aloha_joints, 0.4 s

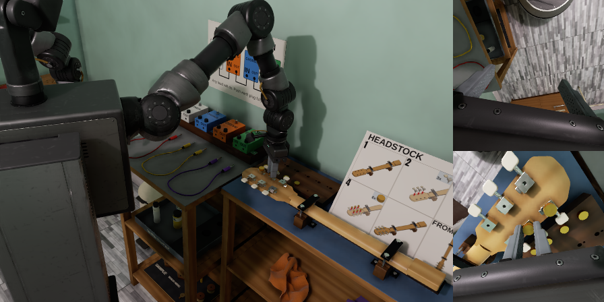R joints -38 133 -64 115 18 9 -152, 187 -655 93, 0 0 -100, 99 -12 0, 18. L joints 129 -14 -128 98 -37 32 -156, 454 -52 211, 0 0 -100, 0 100 0, 110. Torso joints 776. Base. Camera -745 -138 829, 79 -30 -53, -33 -94 3
[2.260, -0.248, -2.235, 1.710, -0.646, 0.556, -2.718, 1.00, -0.666, 2.323, -1.125, 2.001, 0.317, 0.166, -2.655, 0.17, 0.776, 0.000, 0.000, 0.000]

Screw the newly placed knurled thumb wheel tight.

[2.260, -0.250, -2.234, 1.710, -0.647, 0.556, -2.716, 1.00, -0.611, 2.298, -1.116, 1.998, 0.252, 0.169, -2.127, 0.13, 0.777, 0.000, 0.000, 0.000]
